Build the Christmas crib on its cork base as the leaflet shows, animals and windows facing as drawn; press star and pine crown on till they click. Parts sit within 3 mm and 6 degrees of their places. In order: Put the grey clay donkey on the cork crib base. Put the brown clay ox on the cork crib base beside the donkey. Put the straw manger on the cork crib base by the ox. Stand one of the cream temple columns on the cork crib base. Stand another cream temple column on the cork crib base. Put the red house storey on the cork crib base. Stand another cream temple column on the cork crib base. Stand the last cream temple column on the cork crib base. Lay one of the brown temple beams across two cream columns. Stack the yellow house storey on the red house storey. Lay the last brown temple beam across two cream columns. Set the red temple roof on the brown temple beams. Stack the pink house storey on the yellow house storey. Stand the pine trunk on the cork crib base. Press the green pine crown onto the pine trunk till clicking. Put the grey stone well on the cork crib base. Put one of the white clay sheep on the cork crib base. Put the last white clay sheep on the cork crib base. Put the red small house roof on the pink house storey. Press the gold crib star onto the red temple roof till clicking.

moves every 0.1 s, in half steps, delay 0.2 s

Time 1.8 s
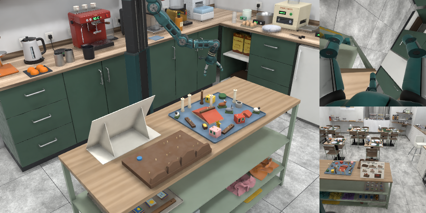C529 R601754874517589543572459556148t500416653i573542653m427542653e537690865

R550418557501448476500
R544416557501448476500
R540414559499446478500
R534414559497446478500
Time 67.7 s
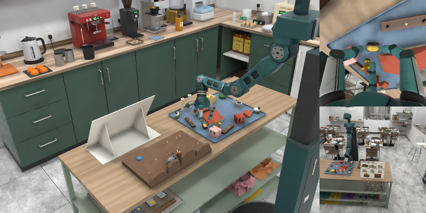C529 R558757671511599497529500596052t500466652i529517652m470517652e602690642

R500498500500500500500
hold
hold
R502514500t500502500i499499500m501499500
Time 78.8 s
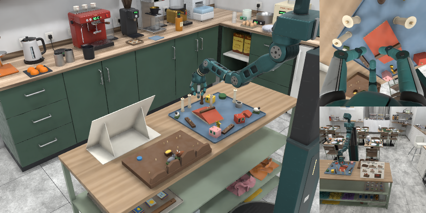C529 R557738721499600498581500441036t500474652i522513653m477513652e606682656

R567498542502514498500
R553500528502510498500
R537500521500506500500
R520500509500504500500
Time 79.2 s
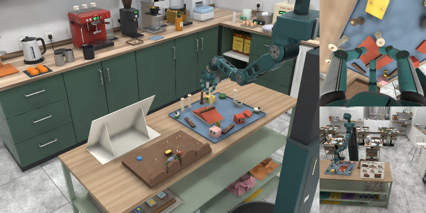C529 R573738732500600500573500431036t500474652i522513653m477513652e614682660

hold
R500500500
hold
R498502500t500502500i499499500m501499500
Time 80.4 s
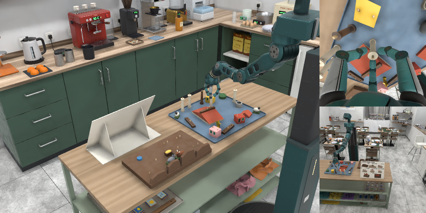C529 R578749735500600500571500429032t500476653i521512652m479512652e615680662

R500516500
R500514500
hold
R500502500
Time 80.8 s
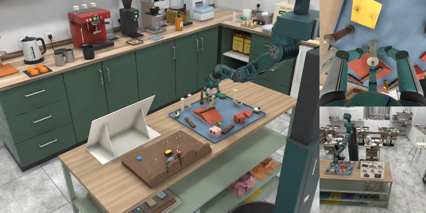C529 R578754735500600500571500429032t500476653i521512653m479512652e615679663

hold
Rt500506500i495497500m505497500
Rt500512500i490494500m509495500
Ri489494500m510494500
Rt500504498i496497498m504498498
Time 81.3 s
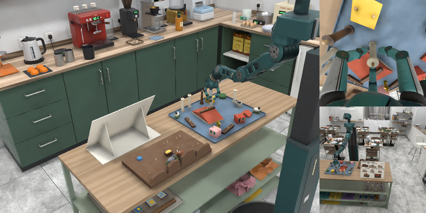C529 R578755735500600500571500429031t500477653i521512653m479512652e615679664

Rt500506497i492495496m508495496
Rt500509495i488493493m512493493
Ri489494494m511494494
hold
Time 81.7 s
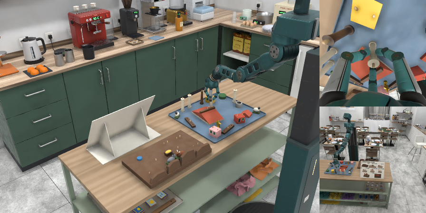C529 R578755735500600500571500429016t500485652i514508652m486508652e615679664

Rm510494495
hold
hold
R498482500
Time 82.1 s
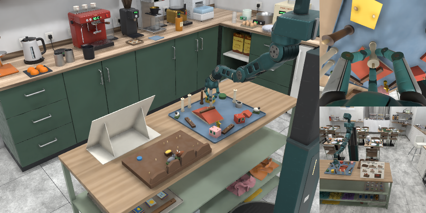C529 R578755735500600500571500429014t500486652i513508652m486508652e615679664

R496462498500498500500
R482446489500494500500
R465442475500490498500
R441446458500484498500
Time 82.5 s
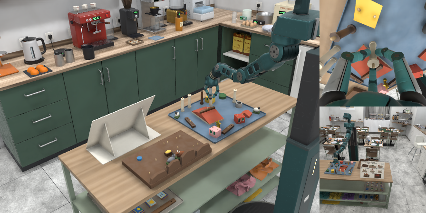C529 R578750735500600500571500430014t500486652i513508652m486508652e615680662

R424458442500478500500
R416470430498476500500
R416478424498474500500
R418484420498474500500
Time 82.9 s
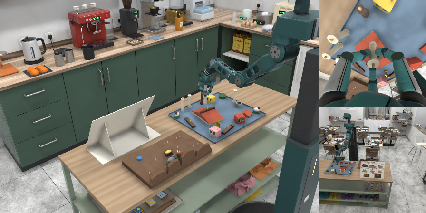C529 R565739725500600501580500440014t500486652i513508652m486508652e611683657

R420488418500474500500
R423492414500474500500
R427494410498472500500
R431494408498472500500
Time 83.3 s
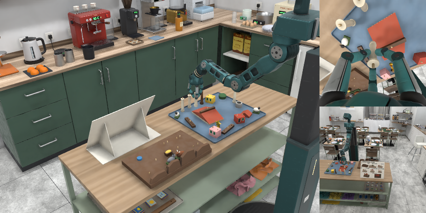C529 R547736708501600500590500455014t500486652i513508652m486508652e604686650

R437496404498472500500
R441496402500474500500
R445496400500474500500
R449498395498472500500
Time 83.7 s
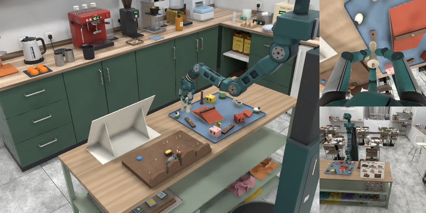C529 R533735689501600500597499474014t500486652i513508652m486508652e599688642

R455500393498472500500
R459500393498472500500
R463500393500472500500
R471502389500472500500
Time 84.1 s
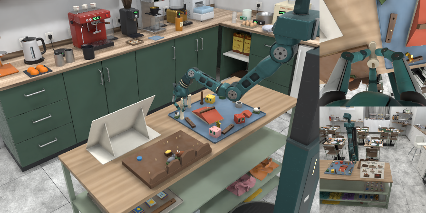C529 R523735667501600500600499494014t500486652i513508652m486508652e595690632

R475504389498472500500
R481504387498470500500
R485506386498470498500
R491508388500472500500
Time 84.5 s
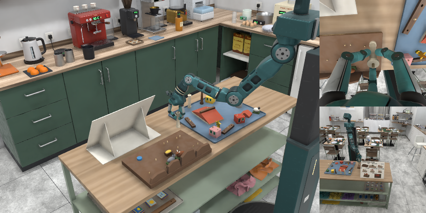C529 R516735644501600500599499515014t500486652i513508652m486508652e593693623

R495510392500472500500
R501516406498476500500
R502522424498480500500
R503530454498488500500i490494495m510493495
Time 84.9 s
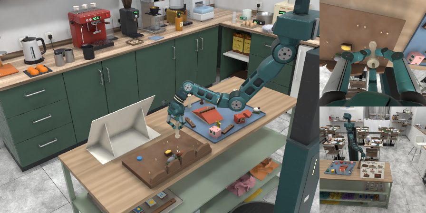C529 R515737621502600501594498535014t500486652i513508652m486508652e593695614

R501532480
R500522496
R500508498500500500500
Ri490493494m510493494
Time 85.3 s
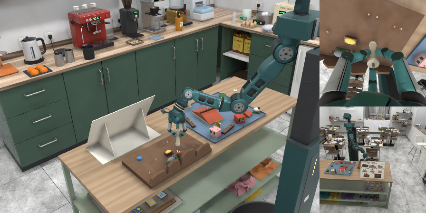C529 R515743612502600500591498542014t500486652i513508652m486508652e594696610

hold
hold
R500504502i490493495m510493495
R500508502498500500500i490493495m510493495
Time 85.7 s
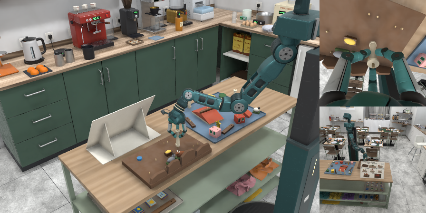C529 R515744612502600501591498542014t500486652i513508652m486508652e594696609

R500510500i490493495m510493495
R500510500i490493494m510493494
R500510500i490493494m510493494
R500510500i490493494m510492494
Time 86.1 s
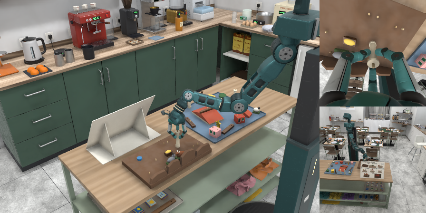C529 R515745612502600500591498542014t500486652i513508652m486508652e595696610

R500510500i490493494m510493494
R500510500i490493494m510493494
R500510500i490493494m510492494
R500508500i491493495m510492495
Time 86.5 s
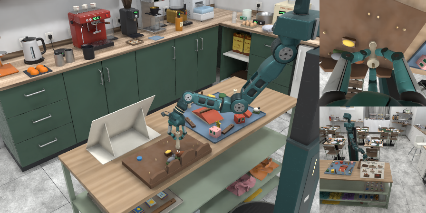C529 R515748612502600500591498542014t500486652i513508652m486508652e595696610

Ri491493495m510492495
Ri491493495m510492495
Ri491493495m510492494
Ri491493495m510492494
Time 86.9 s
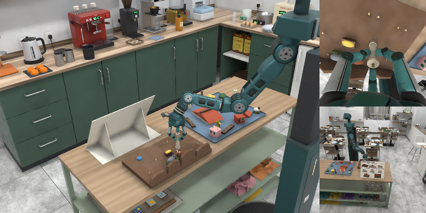C529 R515749612501600500591499542014t500486652i513508652m486508652e595696610

Rt500506498i492494496m508494496
Rt500502499i497498499m503498499
Rt500499500i501500500m499500500
Rt500499500m499501500
Rt500498500i502501500m498501500
Rt500498500i502501500m498501500
Rt500494500i505503500m496502500
Rt500493500i506503500m495503500
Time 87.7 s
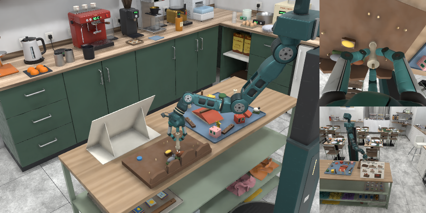C529 R515749612502600500591499542018t500484652i515509653m484509652e595696610

Rt500494500
hold
R500498500
R500484500
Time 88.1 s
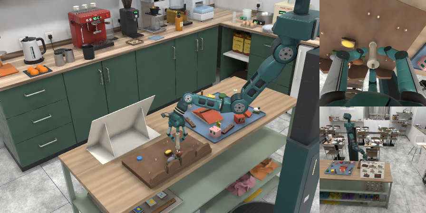C529 R515749612502600500591499542031t500476652i520512653m480512652e595696610

R500466500
R500446500
R500432504
R499438524500506500500
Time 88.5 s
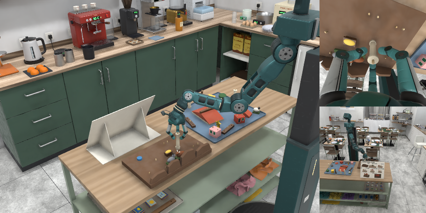C529 R515744612502600500591499542032t500476652i521512653m479512652e595696610

R498454552500512500500
R498472582500520500500
R501480602500526502500
R507488612500528502500
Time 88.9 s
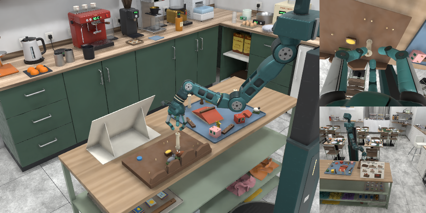C529 R515733619501600500593499537032t500476652i521512653m479512652e593695612

R513492614500528502500t500499500
R517492612500526502500
R521494609500526502500
R527496607502528502500
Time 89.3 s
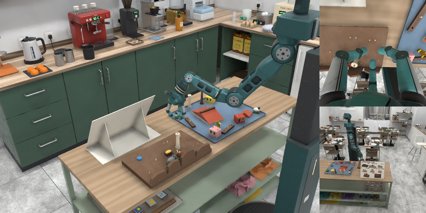C529 R516730642499600499599501517032t500476652i521512653m479512652e592693621

R531498605502528502500i501500500m499501500
R535498605502526504500
R541498605502526504500
R547498603502526502500
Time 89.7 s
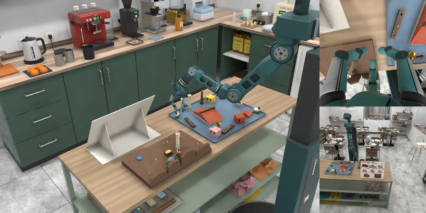C529 R522730665498600499600502498033t500475652i521512653m479512652e594691630

R551498599502526502500t500499500
R555500596500526502500
R559500594500526502500
R563500592502526502500
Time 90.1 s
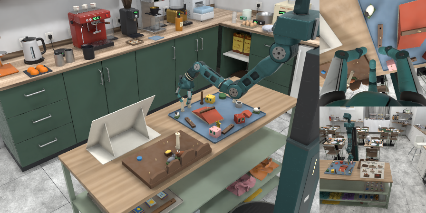C529 R532729686496600501598504479034t500475652i522513653m478513653e599690638

R567500590502526502500
R571502586502526502500
R572502582502524500500
R576502580502524500500
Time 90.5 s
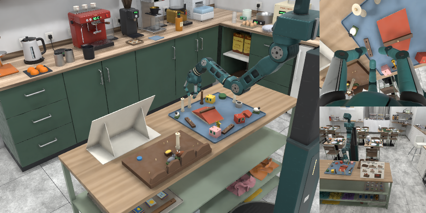C529 R546729705494600502592506461035t500474652i522513653m478513653e604689646

R580500580502526502500
R584504574502526502500
R586504569502524502500
R590504565502524502500
